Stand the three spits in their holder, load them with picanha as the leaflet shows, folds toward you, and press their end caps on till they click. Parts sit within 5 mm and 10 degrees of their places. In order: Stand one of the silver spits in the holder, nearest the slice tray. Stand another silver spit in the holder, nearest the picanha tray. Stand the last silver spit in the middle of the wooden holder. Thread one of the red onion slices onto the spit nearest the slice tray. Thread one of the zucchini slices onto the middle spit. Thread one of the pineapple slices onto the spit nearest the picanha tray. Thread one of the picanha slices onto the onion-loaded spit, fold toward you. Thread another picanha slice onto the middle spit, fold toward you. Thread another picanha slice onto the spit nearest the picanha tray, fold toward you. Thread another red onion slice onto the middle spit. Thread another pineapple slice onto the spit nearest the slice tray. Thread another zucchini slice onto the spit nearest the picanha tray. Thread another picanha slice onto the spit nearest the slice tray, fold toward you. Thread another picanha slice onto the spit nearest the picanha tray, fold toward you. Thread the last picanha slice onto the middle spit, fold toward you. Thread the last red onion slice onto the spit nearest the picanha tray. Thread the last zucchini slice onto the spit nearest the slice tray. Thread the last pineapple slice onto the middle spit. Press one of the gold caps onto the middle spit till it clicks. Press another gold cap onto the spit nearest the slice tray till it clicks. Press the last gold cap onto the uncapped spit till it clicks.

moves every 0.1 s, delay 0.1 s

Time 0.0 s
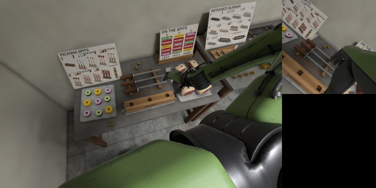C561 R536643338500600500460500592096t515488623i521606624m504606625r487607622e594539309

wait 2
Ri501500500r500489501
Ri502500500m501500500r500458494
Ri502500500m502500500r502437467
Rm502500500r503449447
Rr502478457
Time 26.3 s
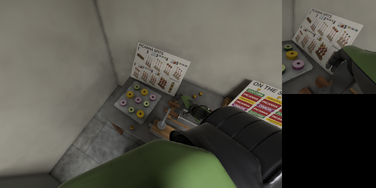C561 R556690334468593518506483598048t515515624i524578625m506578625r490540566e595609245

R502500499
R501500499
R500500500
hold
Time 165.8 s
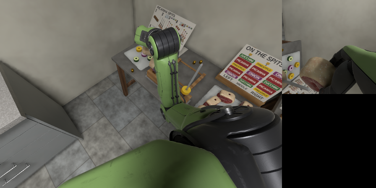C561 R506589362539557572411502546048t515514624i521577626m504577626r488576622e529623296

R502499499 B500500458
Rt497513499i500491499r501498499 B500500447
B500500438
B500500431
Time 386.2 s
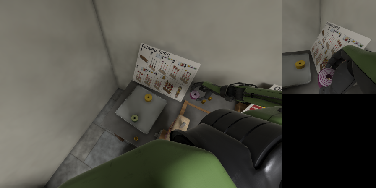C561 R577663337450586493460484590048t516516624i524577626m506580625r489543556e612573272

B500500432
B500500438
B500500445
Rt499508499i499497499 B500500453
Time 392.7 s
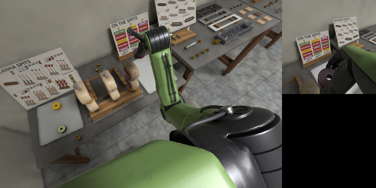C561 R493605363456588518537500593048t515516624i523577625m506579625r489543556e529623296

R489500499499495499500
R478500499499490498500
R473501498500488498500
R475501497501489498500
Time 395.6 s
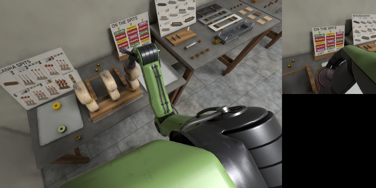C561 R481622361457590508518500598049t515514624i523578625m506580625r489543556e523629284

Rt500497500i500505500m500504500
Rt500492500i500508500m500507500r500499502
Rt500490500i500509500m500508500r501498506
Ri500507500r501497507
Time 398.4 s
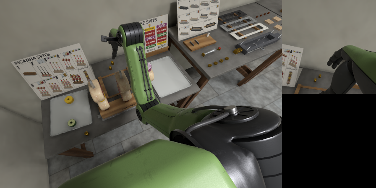C561 R462604366463593510482482597072t515503624i523590625m506590625r490540566e506619292

R504497497 B500500510
R503498498 B499500521
B500500536
R496502502 B500500549
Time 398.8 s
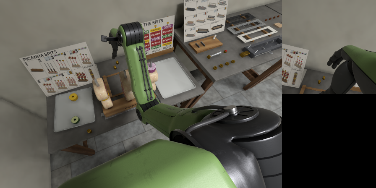C561 R461604366463592510482482597072t515503624i523590625m506590625r490540566e504619294

B500500559
R499499499 B500500567
B500500571
B500500574
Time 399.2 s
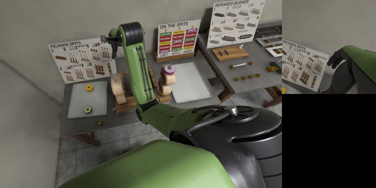C561 R461604366463592510482482597072t515503624i523590625m506590625r490540566e506619293

B500500574
B500500572
B500500567
B500500561
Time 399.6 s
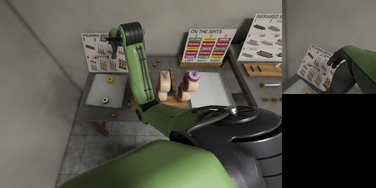C561 R461604366463592510482482597072t515503624i523590625m506590625r490540566e506619293

B500500552
B500500540
R501500500 B500500527
B500500513
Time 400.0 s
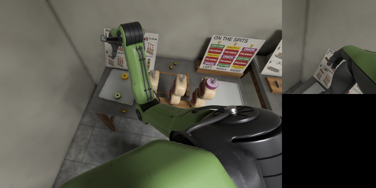C561 R461604366463592510482482597072t515503624i523590625m506590625r490540566e505619293

R502500500
hold
hold
hold
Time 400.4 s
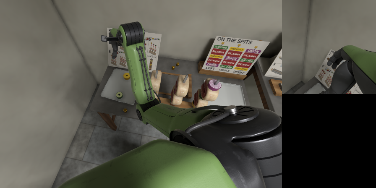C561 R462604366463592510482482597072t515503624i523590625m506590625r490540566e504619293

R499502500t500501500i501499500m500499500
R497515501499498498500t500505500i501495500m500495500
R494530502498496495500
R490548503497494493500t500502500i500498500m500499500
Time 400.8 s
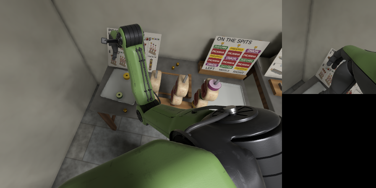C561 R461608367465593509479483596066t515506624i524587625m506587625r490540566e504620293

R488560503497492492500t500507500i499496500m500497500r500500499
R488566501497492492500t500502500i500498500m500499500r500500501
R489567499498492493500t500506500i500496500m500496500r500500499
R491567497499492493500t500498500i500501500m500500501r500500501
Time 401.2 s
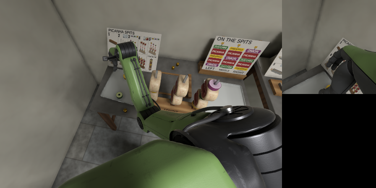C561 R456635367476597501467491594059t515511624i524583625m506585625r490540566e505623286

R493567497500491492500i500502500m500501500
R495568497500491492500m500501500
R498568496500491492500
R502567495501491492500
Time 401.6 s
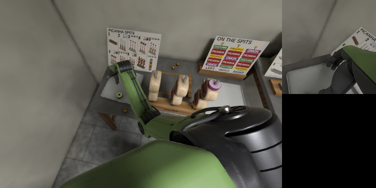C561 R454665366488599497454497589061t515509624i524585625m506585625r490540566e506626282

R507564495502492493500
R515551498503496494500
R519535502502499495500
R514518502
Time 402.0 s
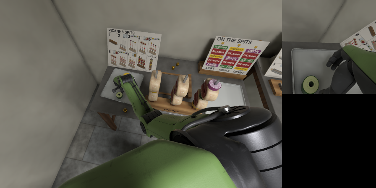C561 R459690364499600499446500584061t515509624i524585625m506585625r490540566e508626283

R505505501501500499500
hold
hold
hold
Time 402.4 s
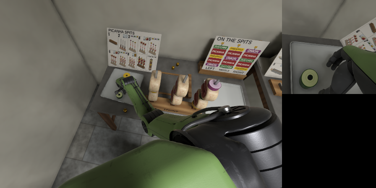C561 R461692365500600500446500584061t515509624i524585625m506585625r490540566e510626283

R491507495500498500500
R483515489500496500500
R483518489500496500500
R488518492500497500500
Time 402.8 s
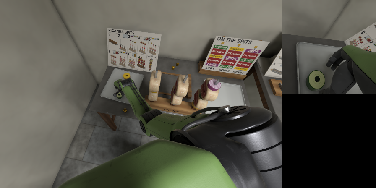C561 R456697362500600500442500582061t515509624i524585625m506585625r490540566e508626283

R493517495
R498514498
R500508500
hold
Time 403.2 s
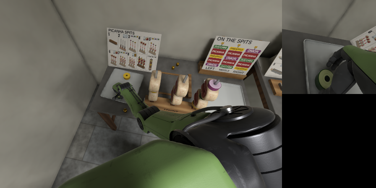C561 R454703360500600500441500581061t515509624i524585625m506585625r490540566e505624286

hold
hold
Rt500509500i500491500m500492500
Rt500502500i500498500m500499500
Rt500507500i500497500m500497500r500500498
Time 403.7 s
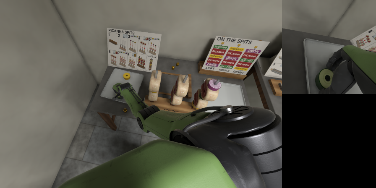C561 R454704360500600500441500581053t515513625i524580625m506581625r490540566e505623286

Ri500495500m500495500r500500499
Ri500495500m500495500r500501500
Rt500504500i500495500m500495500r500500501
Rt500501500i500499500m500499500
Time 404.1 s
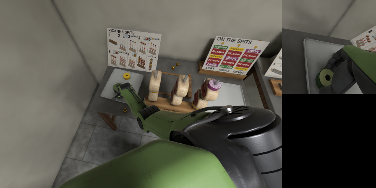C561 R454704360500600500441500581044t515517625i524576625m506577626r490540566e505623286

Rt500505499i500498500m500498499r500500499
Rt500508499i499497500m500496499r500500497
hold
R500494500t500508499i499495499m500495499r500500497
R499484500t500508499i500494499m500495499r500500497
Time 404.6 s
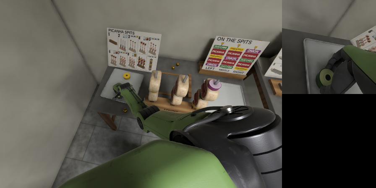C561 R454703360500600500441500581042t515518624i523575626m506576625r490540563e505623286

R500473503501499500500m500495499
R501464507502498499500t501509499i500496499r500500497
R502460511502497498500
R502459512502497498500r500501497
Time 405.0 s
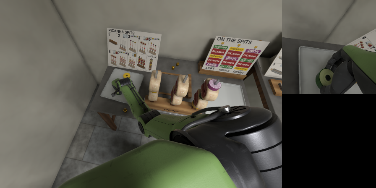C561 R454691362500600502439499579041t515518624i524574625m506575625r490540560e506626283

R502468510501497498500
R501485504
R501497501r500501498
hold
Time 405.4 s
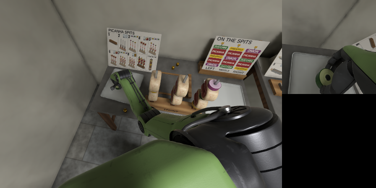C561 R455680366503600503437499577041t515519624i524574625m506575625r490541557e506625283

R500500500
R500498500
R500493500e500493499
R500486500e500485500
R499479500e500480500
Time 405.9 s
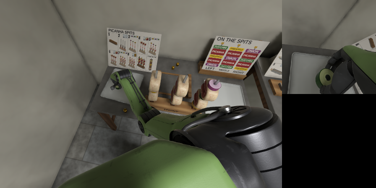C561 R455680366503600503437499577041t515519624i524574625m506575625r490542556e506625283

R500475500e500480499
R500476500e500480499
R500480499500500500500e500480499
R500480499e500480499
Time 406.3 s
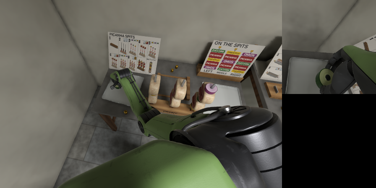C561 R455678366502600503437499577041t515519624i524574625m506575625r490542556e506625283

R500480500e500480500
R500480500e500480500
R500480500e500480500
R500480500e500480500
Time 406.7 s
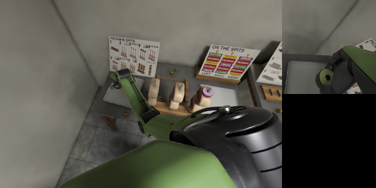C561 R455678366502600503437499577041t515519624i524574625m506575625r490542556e506625283

R500480500e500480500
R500482500e500480500
R500487500e500480501
hold
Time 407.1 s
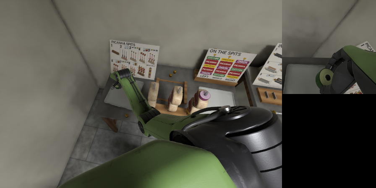C561 R455678366502600503437499577041t515519624i524574625m506575625r490542556e506625283

hold
hold
hold
hold
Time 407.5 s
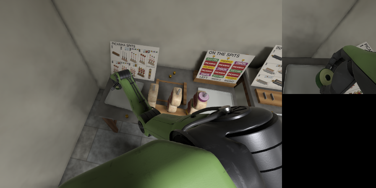C561 R455680366503600503437499577041t515519624i524574625m506575625r490542556e506625283

R511491501498505501500
R525483501496510501500
R539474501495514501500
R548466499495518502500
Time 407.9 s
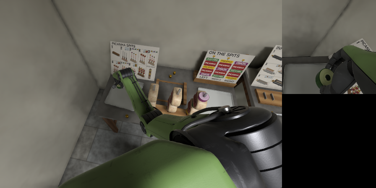C561 R461677366502600500443501582041t515519624i524574625m506575625r490542556e509626282

R551462496496520502500
R551461493497520502500
R550460490499519501500
R550459488501519501500
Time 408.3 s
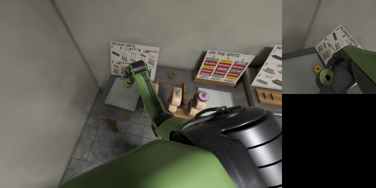C561 R481661364498600495468504595041t515519624i524574625m506575625r490542556e522630280

R550459485502519501500
R549459482503518500500
R548461478503517499500
R545467475502516498500
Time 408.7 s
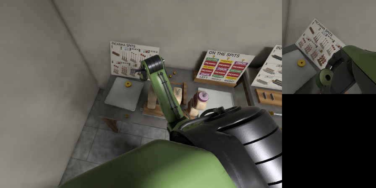C561 R502643358495600499495501600041t515519624i524574625m506575625r490542556e539631278

R538479474500513497500
R529490477498510496500
R516497486
R505500496
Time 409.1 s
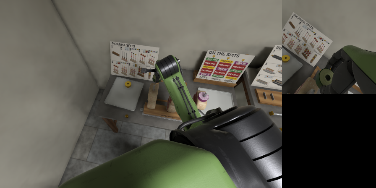C561 R519633347499600501515499599041t515519624i524574625m506575625r490542556e554629277

hold
hold
hold
hold
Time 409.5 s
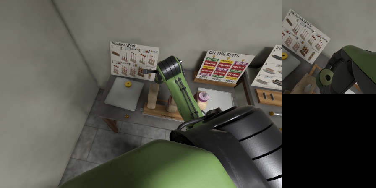C561 R520633346500600500516500599041t515519624i524574625m506575625r490542556e556629276

R491500493500493499500
R483502488500486498500
R484505489500487498500
R490508493500492499500
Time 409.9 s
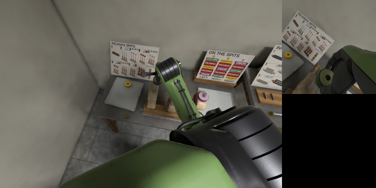C561 R517634343501600500506499600041t515519624i524574625m506575625r490542556e552631274

R496511497500496500500t499509498i500496500r500501500
R499512499500498501500
R500512500
R500513500500499500500
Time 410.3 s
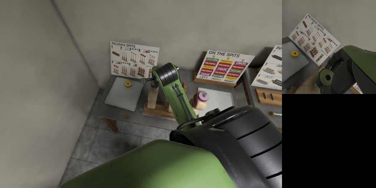C561 R514638342502600501498499600041t515519624i524574625m506575625r490543556e552632269

R499516500500498500500
R499520500500497500500
R500523500500497500500t501508499
R501523499500497500500
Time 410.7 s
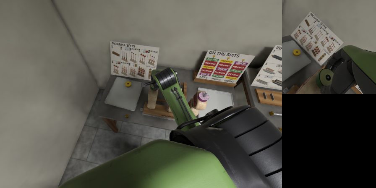C561 R514645342502600501495499600041t514519624i524574625m506575625r490543556e553633265

R500514499
R500505500
hold
hold
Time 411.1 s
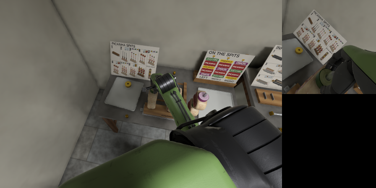C561 R514652342502600501492499600041t515519624i524574625m506575625r490543556e554633261

Rt501506499i500497499m500497499
Rt500502500i500499500m500499500
Rt500499500i500501500m500501500
R499499500t500498500i500502500m500502500
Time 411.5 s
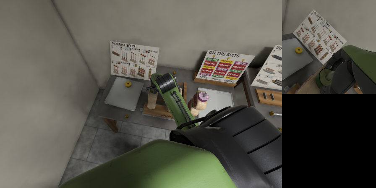C561 R514652342502600501492499600042t515518624i524575625m506576625r490543556e554633261

Rt500497500i500503500m500503500
Rt500496500i500504500m500504500
Rt500489500i500512500m500511500r500498504
Rt500490500m500510500r500499505
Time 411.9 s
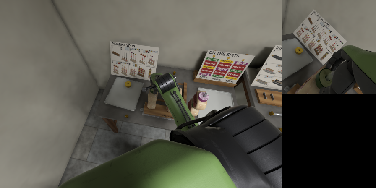C561 R514652342502600501492499600050t515514624i524579625m506580625r490543556e554633261

Rr500499505
Rr500499506
hold
Rr500499504
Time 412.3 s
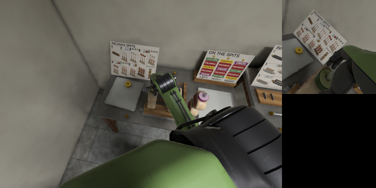C561 R514652342502600501492499600068t515505624i524588625m506588625r490541563e554633261

hold
hold
R500497500
R500486500500502500500
R499474501500503500500
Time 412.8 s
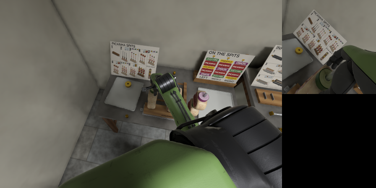C561 R514651342502600501492499600069t515505624i524588625m506588625r490540566e554633261

R498471502496505500500
R498475503492507499500
R498485502494505499500
hold
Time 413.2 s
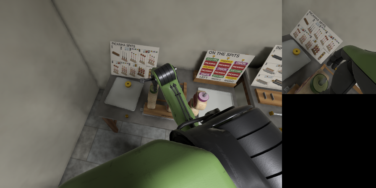C561 R514640342502600495500505600069t515505624i524588625m506589625r490540566e549632271

hold
hold
hold
B501500501
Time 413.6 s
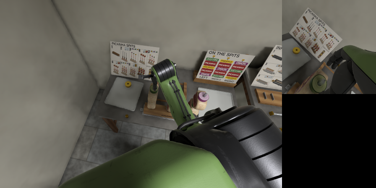C561 R514639342502600493501507600069t515505624i524588625m506589625r490540566e548632273

B505500507
B514500519
B524501533
R497501504 B533501546
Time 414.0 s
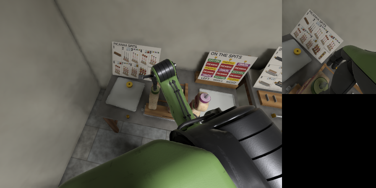C560 R513639343502600494501506600069t515505624i524588625m506589625r490540566e547632274

B541502555
B547503564
B552503570
R498500500500500500500 B554504572
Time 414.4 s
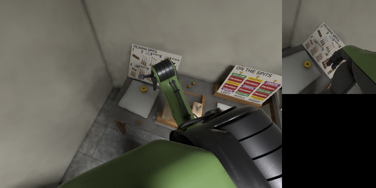C561 R513639342502600493501507600069t515505624i524588625m506589625r490540566e547632273

B555504574
R498500500 B554504573
B551503567
B546503561
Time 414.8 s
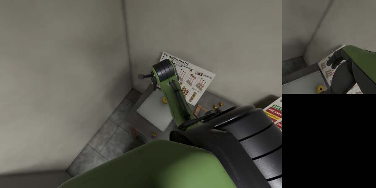C561 R513639342502600493501507600069t515505624i524588625m506589625r490540566e548632272

B540502553
R501499497 B532502543
B523501531
B513501517
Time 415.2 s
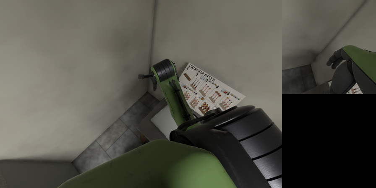C561 R514639342502600493501507600069t515505624i524588625m506589625r490540566e548632272

B504501508
R503498496 B500501516
R502499497 B499501531
R498500500 B499501541
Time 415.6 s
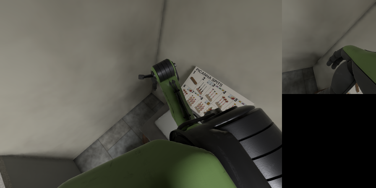C561 R514639342502600493501507600069t515505624i524588625m506589625r490540566e548632273

B500501535
B500501519
R502500500
hold
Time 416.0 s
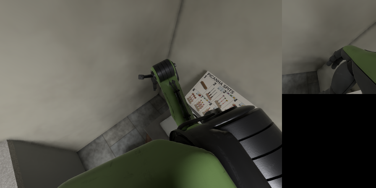C561 R514639342502600493501507600069t515505624i524588625m506589625r490540566e549632272

hold
hold
hold
hold
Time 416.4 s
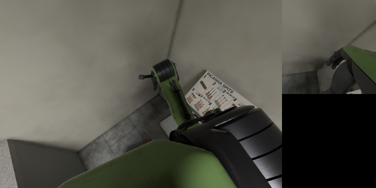C561 R514639342502600493501507600069t515505624i524588625m506589625r490540566e548632273

hold
hold
R504512505500501500500 B500500500
R508526512501503500500
